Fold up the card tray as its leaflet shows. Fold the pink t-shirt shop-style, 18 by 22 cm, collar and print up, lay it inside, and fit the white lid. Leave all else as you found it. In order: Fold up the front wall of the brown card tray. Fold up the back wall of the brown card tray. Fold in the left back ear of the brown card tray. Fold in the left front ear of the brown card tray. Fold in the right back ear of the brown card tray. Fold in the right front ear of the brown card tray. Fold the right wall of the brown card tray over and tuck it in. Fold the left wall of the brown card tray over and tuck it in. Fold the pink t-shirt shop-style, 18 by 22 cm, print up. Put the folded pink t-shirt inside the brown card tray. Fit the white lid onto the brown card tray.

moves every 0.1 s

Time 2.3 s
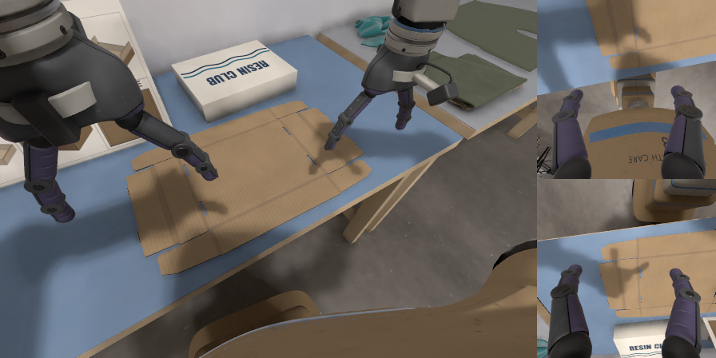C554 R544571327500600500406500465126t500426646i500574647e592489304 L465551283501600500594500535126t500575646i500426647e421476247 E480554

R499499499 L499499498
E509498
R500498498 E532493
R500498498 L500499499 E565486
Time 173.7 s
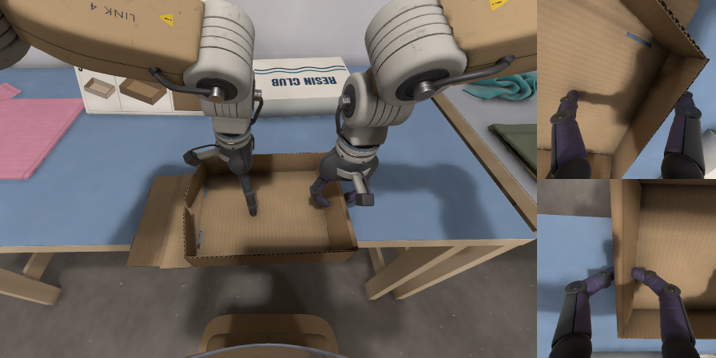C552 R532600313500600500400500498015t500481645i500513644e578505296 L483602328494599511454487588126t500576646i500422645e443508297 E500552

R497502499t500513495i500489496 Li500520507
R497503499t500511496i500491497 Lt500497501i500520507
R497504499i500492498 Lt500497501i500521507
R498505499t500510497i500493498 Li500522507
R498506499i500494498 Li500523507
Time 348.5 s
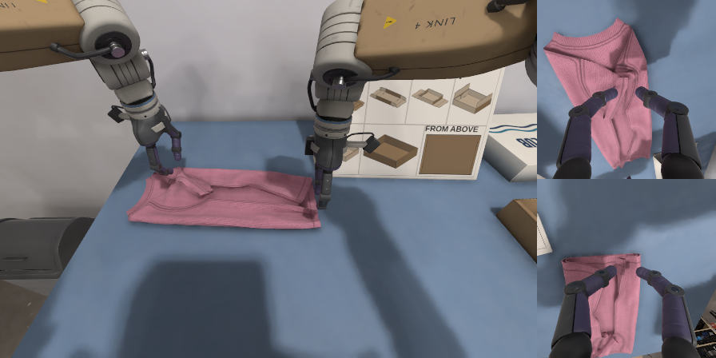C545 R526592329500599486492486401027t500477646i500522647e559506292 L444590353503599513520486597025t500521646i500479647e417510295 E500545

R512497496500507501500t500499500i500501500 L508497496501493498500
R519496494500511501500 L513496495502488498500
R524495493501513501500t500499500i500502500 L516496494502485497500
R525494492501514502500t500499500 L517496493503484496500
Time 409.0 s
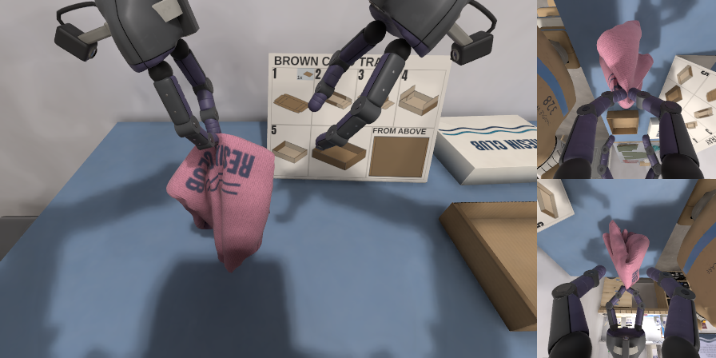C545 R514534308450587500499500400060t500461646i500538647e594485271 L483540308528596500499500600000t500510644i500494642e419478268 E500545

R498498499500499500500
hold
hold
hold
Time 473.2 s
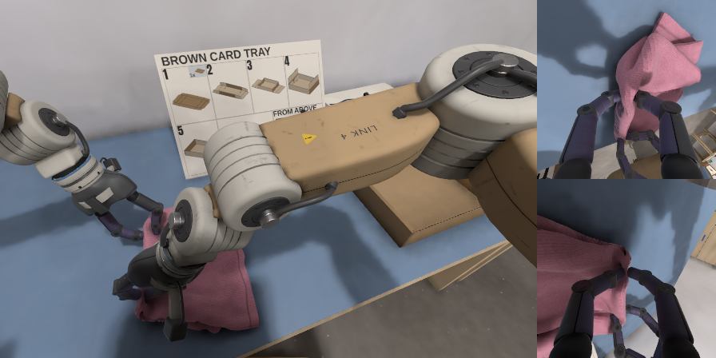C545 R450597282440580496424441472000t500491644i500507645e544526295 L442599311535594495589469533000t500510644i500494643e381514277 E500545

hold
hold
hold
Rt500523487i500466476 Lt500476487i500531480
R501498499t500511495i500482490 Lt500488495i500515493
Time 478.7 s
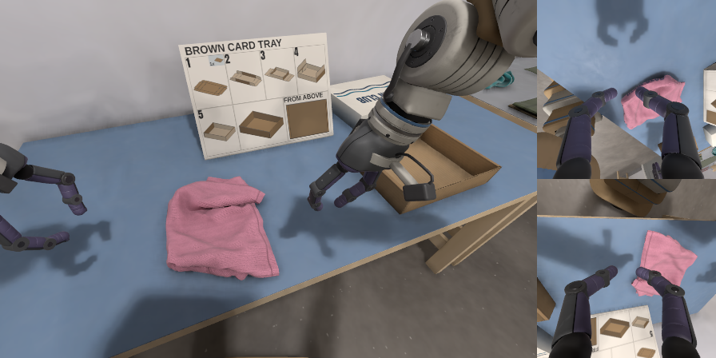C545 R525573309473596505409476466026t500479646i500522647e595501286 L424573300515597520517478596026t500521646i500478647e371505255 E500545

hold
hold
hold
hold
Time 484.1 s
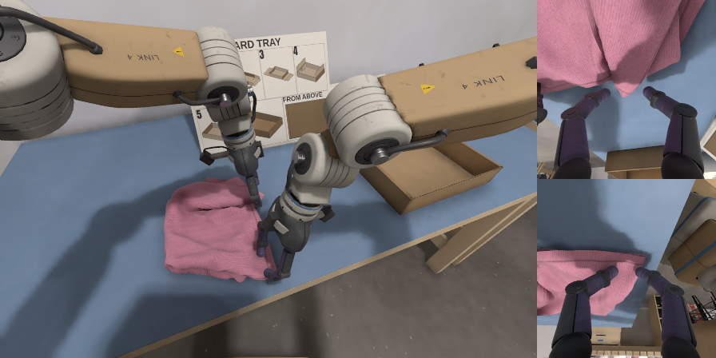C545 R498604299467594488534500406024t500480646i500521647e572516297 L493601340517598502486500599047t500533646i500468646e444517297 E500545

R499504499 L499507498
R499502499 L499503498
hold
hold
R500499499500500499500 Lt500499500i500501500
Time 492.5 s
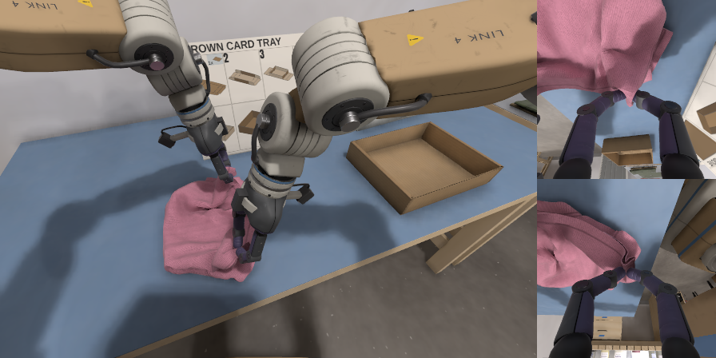C545 R487589298467593488534500406000t500491643i500507643e563510295 L477588342523597505480500598000t500509644i500494643e427508295 E500545

R486478494 L481480500501498497500
R486478493499500501500 L480480500501497497500
R486479493499500502500 L479480501500497497500
R486479494 L479480501500498497500
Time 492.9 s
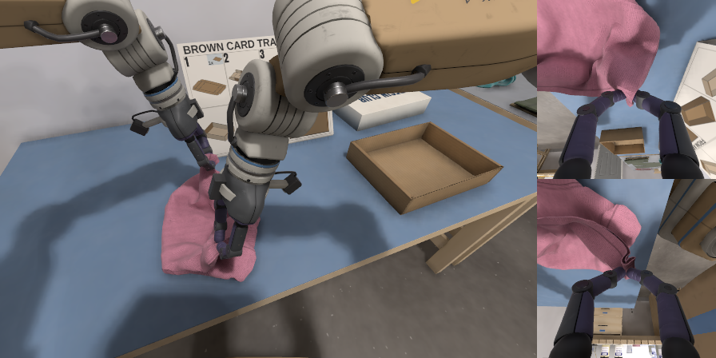C545 R480581296465593487534500406000t500491643i500507643e559506292 L468579343528596507476500597000t500509644i500494643e417504292 E500545

R485478494499500503500 L477479501501498497500
R485479493499500503500 L476480500501498497500
R485479494499500503500 L476480500501498497500
R485478494499500503500 L476479501501498497500
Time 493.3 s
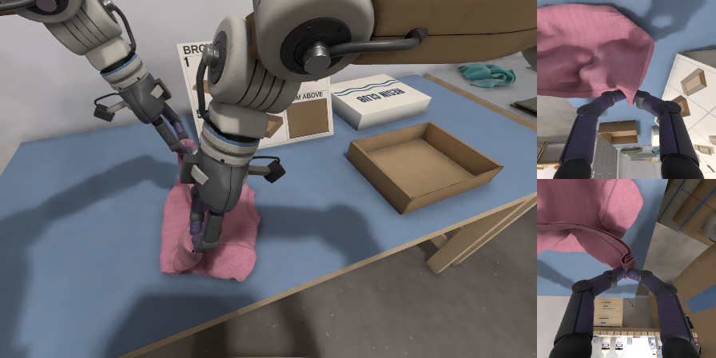C545 R473572294461591486534500406000t500491643i500507643e556502290 L458571344532594510473500596000t500509644i500494643e408501287 E500545

R486479494499500503500 L478480501501498497500
R486478494499500503500 L477479501501498497500
R486479493499500503500 L477480500500499497500
R486479494499500503500 L478480501501499497500
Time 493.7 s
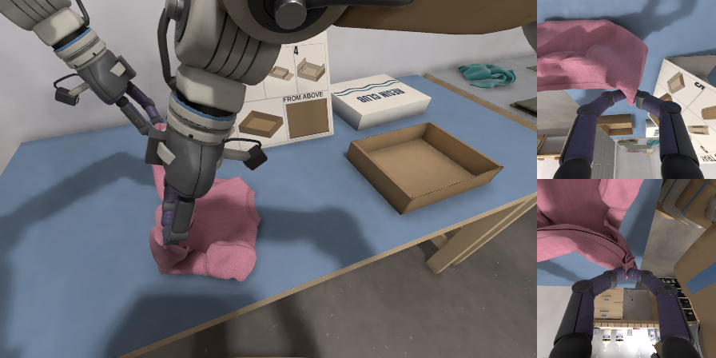C545 R467563292458589484534500406000t500491643i500507643e552500287 L447562345537592511471500596000t500509644i500494643e402498283 E500545

R489483495 L482484500501498498500
R492487496500500502500 L487487500500498498500
R497493497 L495493499
R500497498
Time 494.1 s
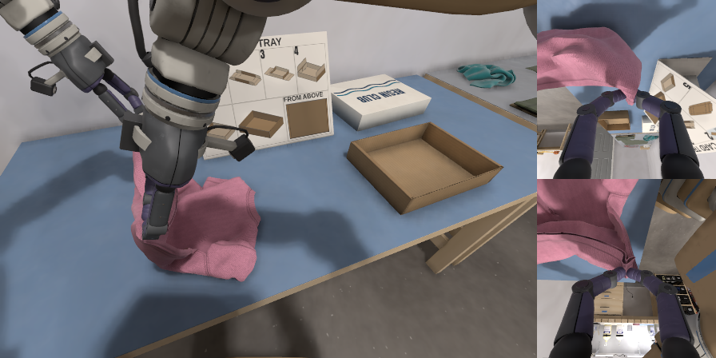C545 R463558291456588484534500406000t500491644i500507643e550498285 L443558345539591512469501595000t500509644i500494643e400497281 E500545

hold
hold
R501499499
hold
hold
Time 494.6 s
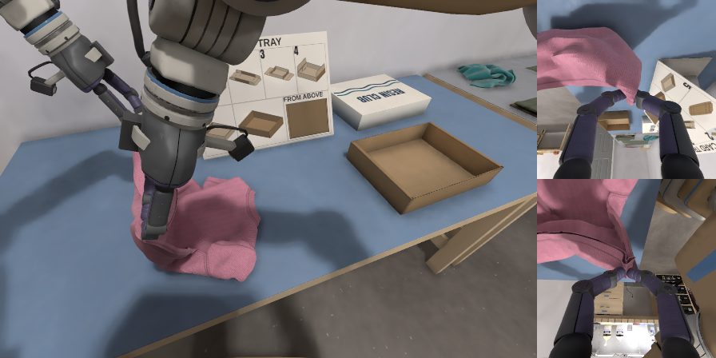C545 R463558291456588484534500406000t500491644i500507643e549498285 L443558345539591512469501595000t500509644i500494643e400497281 E500545

L503499498
hold
hold
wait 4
R499501498500500501500 L498500498501500500500
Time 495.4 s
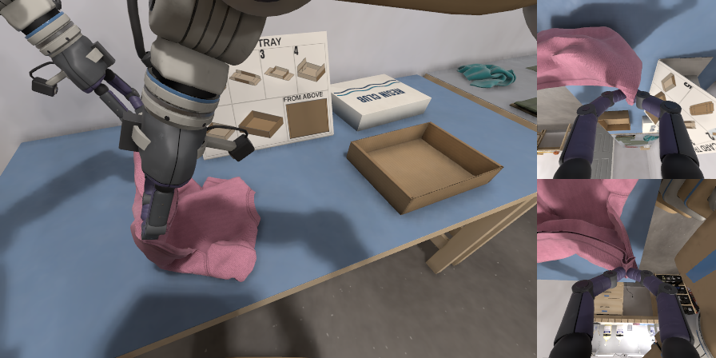C545 R463558291456588484534500406000t500491644i500507643e549498285 L443558345539591512469501595000t500509644i500494643e400497281 E500545

R496503496499500503500 L495502497501500499500
R492505495498500505500 L491505497501499498500
R490506495498500506500 L488507496501499498500
R489507493498500506500 L487507495501499498500
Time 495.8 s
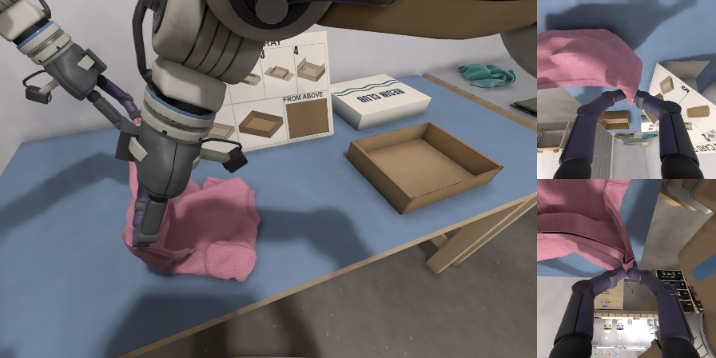C545 R459561289451585482534500406000t500491643i500507643e550502288 L439561344541590514468500595000t500509644i500494643e394499279 E500545

R490507493498500506500 L487507495501499498500
R490507494498500507500e503512508 L487507495501499498500
R490508494498500507500 L487507496501499498500
R489507494498500506500 L488507496501500497500
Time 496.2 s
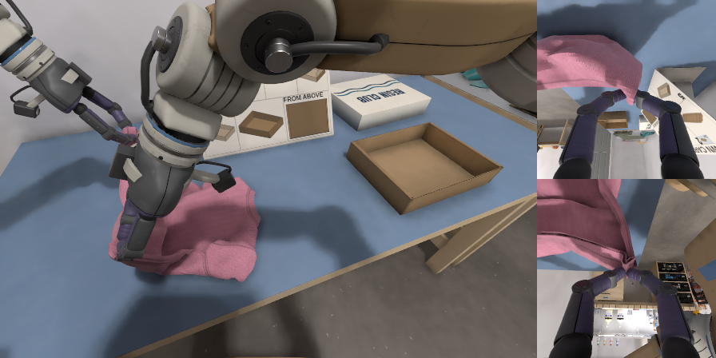C545 R454565287443580479534500406000t500491643i500507643e551507291 L433565343544588516467499594000t500509644i500494643e387503276 E500545

R489507494498500506500 L487507496501500497500
R491506495498501505500 L489505496
R495504496499500504500 L493503497501499499500
R498501497500500503500
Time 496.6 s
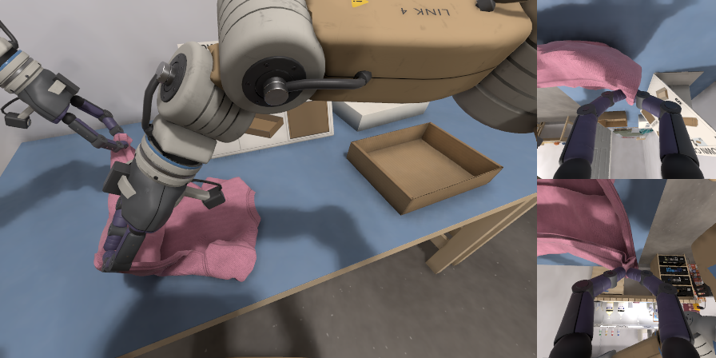C545 R450568285438575477534500406000t500491643i500507643e550512293 L428568342547587517466499594000t500509644i500494643e382506274 E500545

L501499498
hold
hold
hold
R502499499
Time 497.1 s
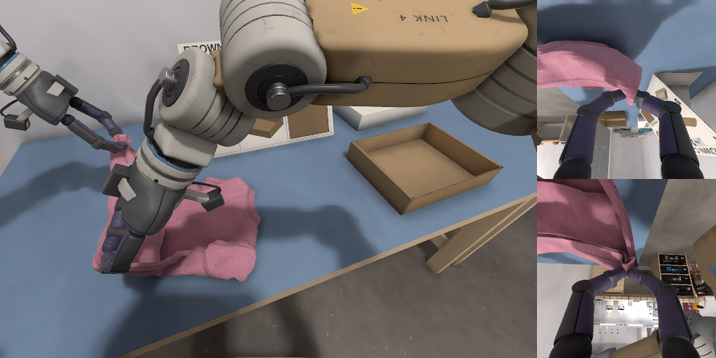C545 R450568285437574478534500406000t500491643i500507643e550513293 L428568342547586518466499594000t500509644i500494643e382506273 E500545

R503499499 L503498500 B500501502
R505499500500501500500 L507498501500501500500 B500502504
R507498501 L510499501500502500500e508496506 B500503506
R509498501500502500500 L512499502 B501504508
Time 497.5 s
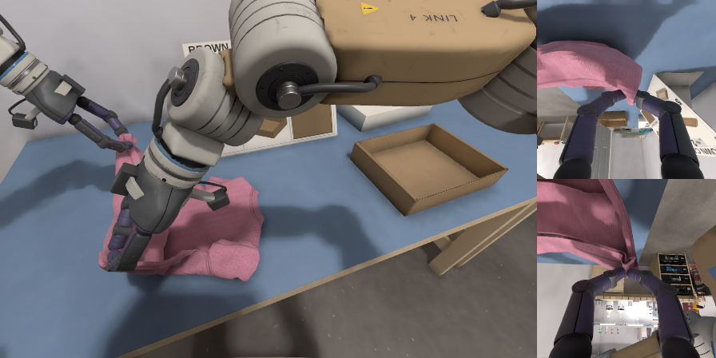C545 R452568286437574478533500405000t500491643i500507643e552513294 L431568343547587517468499595000t500509644i500494643e384506275 E500545

R511499501500502500500 L515498503500502500500 B501505510
R513499502500503500500 L518499504500503500500 B501506513
R515499502500503500500 L521498504500503500500 B501507515
R517499502500503500500 L523498504501503500500 B501508517
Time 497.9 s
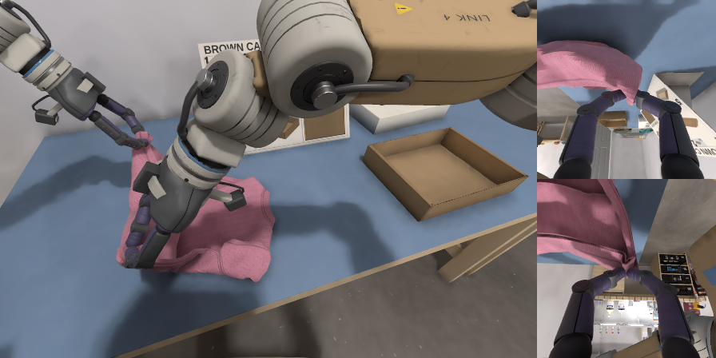C545 R457568287436574481528500404000t500491643i500507643e558513295 L439568345548587514472500596000t500509644i500494643e389505279 E500545

R518499502500503500500 L525498505501503500500 B501508518
R519499502500504499500 L527498505500504500500 B501509520
R521498503500504500500 L530498505500504500500 B502510521
R521498502500504500500 L530499505500504500500 B502510522
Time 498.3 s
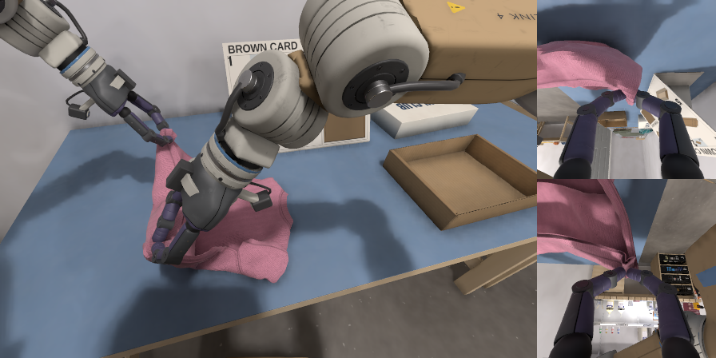C545 R465568289435574485522500403000t500491643i500507643e567513296 L450568348548587512477500597000t500509644i500494643e396505284 E500545

R522499502500504500500 L531499505501505500500 B502511523
R523499501500504500500 L533498504501505500500 B502511524
R522499501500505500500 L532498503500504499500 B501511523
R523499501500505499500 L533498503500504500500 B501511523
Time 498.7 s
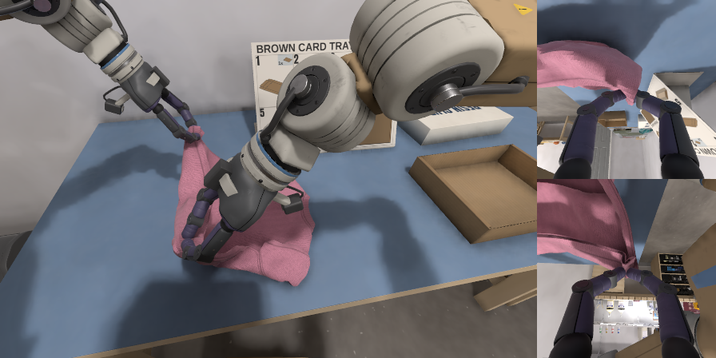C545 R475568290434574490515500401000t500491643i500507643e576514296 L464568350549587508484500599000t500509644i500494643e407505290 E500545

R523499500500504499500 L533499502501505500500 B502511524
R523499500499504500500 L532499502501505500500 B502511523
R522499500499504500500 L531499501500504500500 B502510522
R520498499500504500500e520497494 L529499500500504500500 B501510521
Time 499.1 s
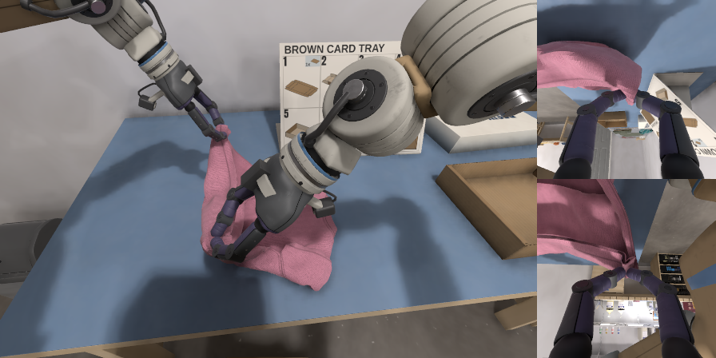C545 R484568290433574494509500400000t500491643i500507643e586514294 L477568351549587505491500600000t500509644i500494643e418505293 E500545

R520498499500504500500e520498494 L529498499500504499500 B501510521
R518499498500504500500 L526498499501503499500 B501509520
R516499499500503499500 L523499500501503500500 B501508517
R515499498500503499500 L522499499500503500500 B502507516
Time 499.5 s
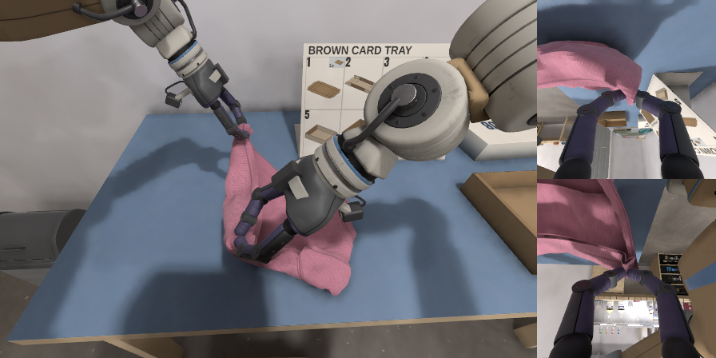C545 R491568291433574498503500400000t500491644i500507643e593513292 L489568351550587502497499600000t500509644i500494643e428506295 E500545

R513499498500502500500 L519499498500503500500 B502506514
R511499499500502500500 L516499498 B501506512
R509499498500502500500 L513498498501502500500 B500505510
R506498498 L509498498 B500503507
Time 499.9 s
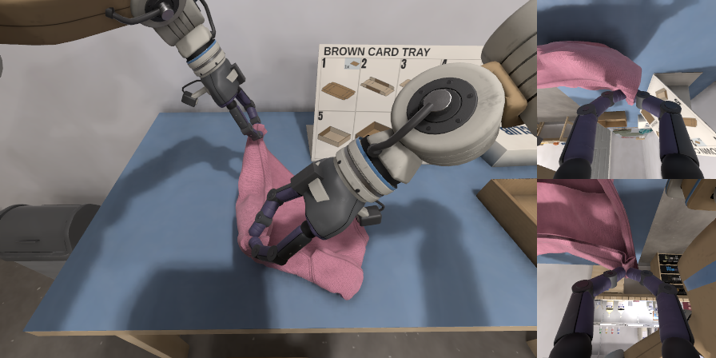C545 R496568290433574500500500400000t500491644i500507643e598514290 L495568351550587501500499600000t500509644i500494643e435508295 E500545

R504499498500501500500 L506499498 B501502505
R503499499
hold
L499498498500500500500
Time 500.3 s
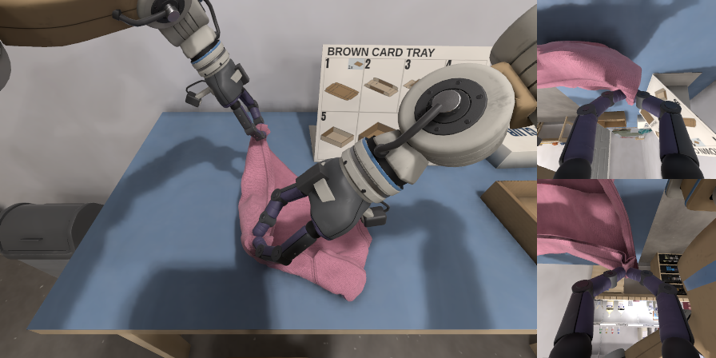C545 R497568290433574500499500400000t500491644i500507643e598514290 L496568351550587501500499600000t500509644i500494643e436508295 E500545

hold
L500499498
R499499499
hold
hold
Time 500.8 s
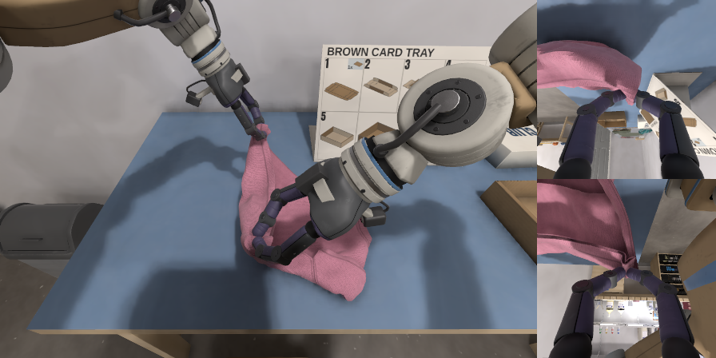C545 R497568290433574500499500400000t500491644i500507643e598514290 L496568351550587500500499600000t500509644i500494643e437508295 E500545

hold
R494502499 L494502498
R488506499 L487506498500500499500
R481510499500500501500 L479510499500500498500
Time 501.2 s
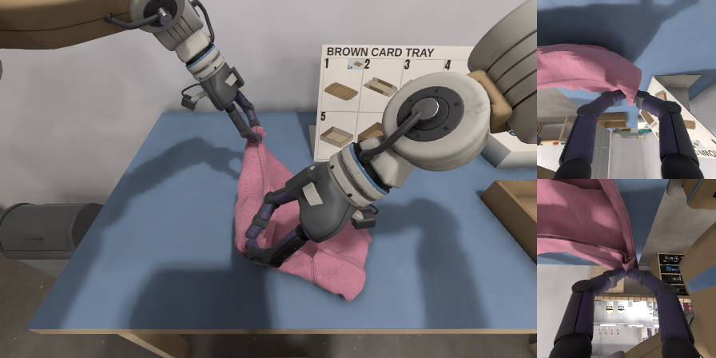C545 R493570290433574500499500400000t500491644i500507643e595514292 L493570351551586501500499600000t500509644i500494643e434508295 E500545

R475513499 L474513499500500498500
R473514498 L473515499500500498500
R473514498501500501500 L473515499500500498500
R474514499501500502500 L473514499499500498500
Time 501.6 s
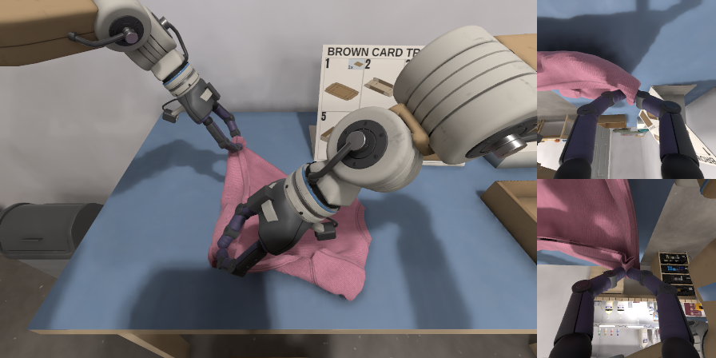C545 R482577290432573500500500400000t500491644i500507643e585518296 L482577352553585500500499600000t500509644i500494643e422511296 E500545

R474515499 L473514499499500498500
R475515499 L474514499500500498500
R475514499500500501500 L474514499500500498500
R477513499500500502500 L476514499
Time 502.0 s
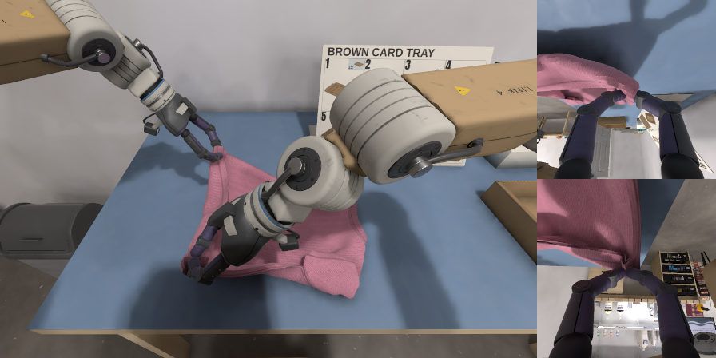C545 R471584290431572500500500400000t500491644i500507643e574524299 L470583352556583500500500600000t500509644i500494643e412515296 E500545

R480512498e481509502 L479513499500500499500
R483512498501500502500 L482512499500501498500
R483512499 L483512499500500498500
R483512499 L483512499500500498500
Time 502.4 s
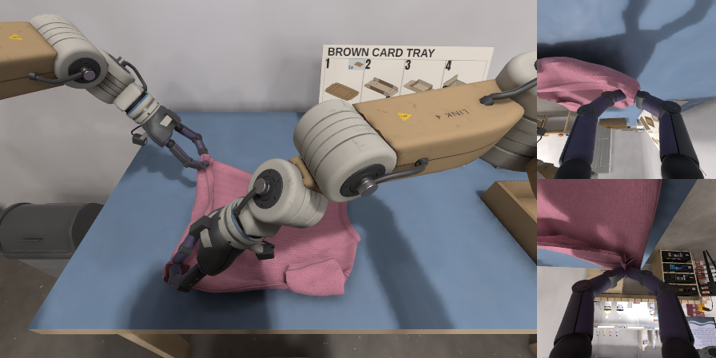C545 R463590290430571500500500400000t500491644i500507643e566528300 L462589352558581500500500600000t500509644i500494643e406519295 E500545

R483512498500501501500 L482512499500500498500
R483512498 L482512499
R483512499500500502500 L483512499500500498500
R484511499 L484511500
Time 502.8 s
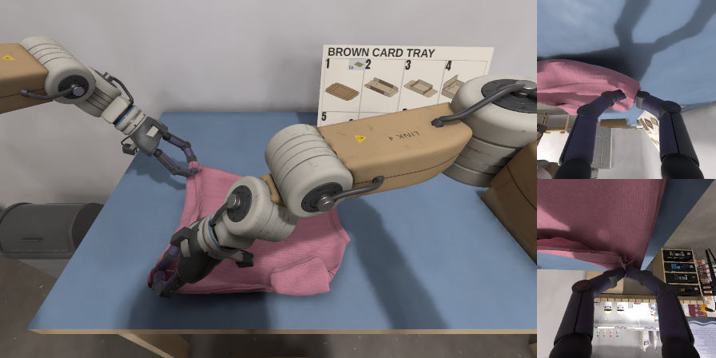C545 R455595290429570500500500400000t500491644i500507643e559534300 L454595353561579499501500600000t500509644i500494643e402523295 E500545

R486511498 L485511499500500499500
R491508498 L489508499
R495506499 L494506499
R497505499 L498505498
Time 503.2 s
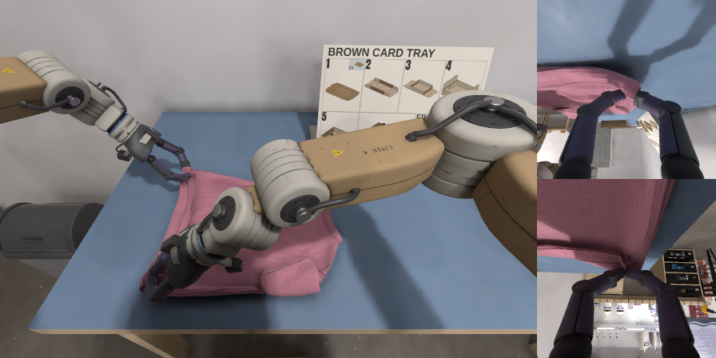C545 R451599290428570500500500400000t500491643i500507643e554537299 L450599353561579499501500600000t500509644i500494643e400526294 E500545

R497505499 L498505498
R497505499 L497505498
R497504499 L496504499
R497504499 L496504499
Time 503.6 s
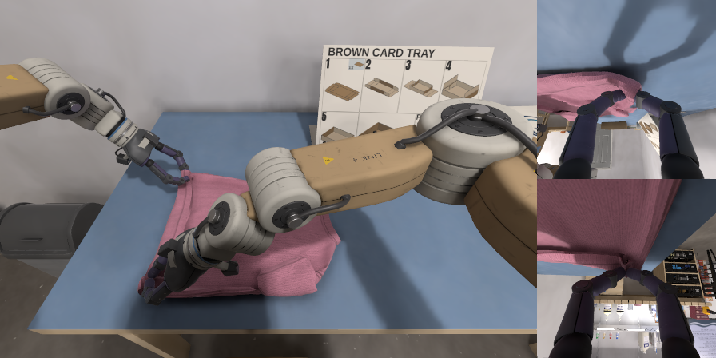C545 R449602290428570500500500400000t500491643i500507643e552540299 L448602353561579499501500600000t500509644i500494643e400528294 E500545

R497505499 L497504498
R497504499 L498504498
R499502499 L499502499
R500500499 L500500499
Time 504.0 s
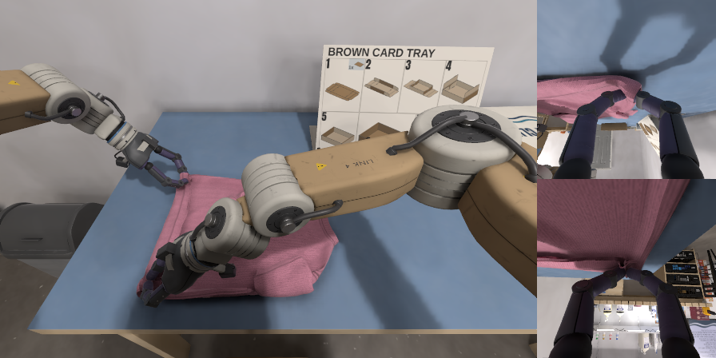C545 R448604290428570500500500400000t500491643i500507643e551541298 L447604353561579499501500600000t500509644i500494643e399529295 E500545

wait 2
R501499499
hold
Rt500523486i500468479 Lt500476486i500532479
R501498499t500512494i500481491 Lt500487494i500518491
R501497499t500497501i500502502 Lt500502500i500498501
R502497500t500492503i500509504 L500497499501500499500t500507502i500490503
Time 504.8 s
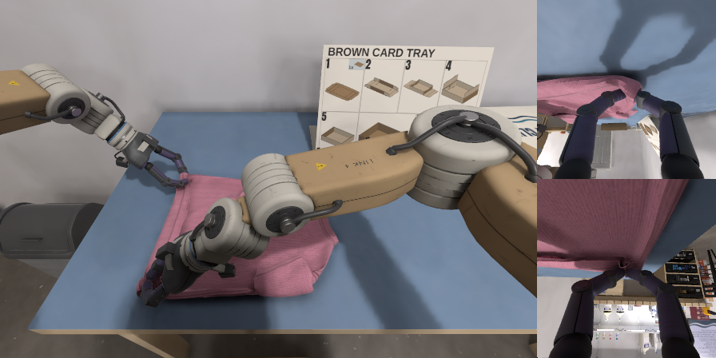C545 R448604290428570500500500400002t500489644i500508644e551541298 L447604353561579500501500600001t500511644i500493644e399529295 E500545

R502497500t500488503i500514504 Lt500511502i500486503
R501496499501500501500 L500497499i500487503
R502495499t500495500i500507500 L500495498t500506500i500492501
R503493500500500500500 L499493498500500501500t500502500i500497500
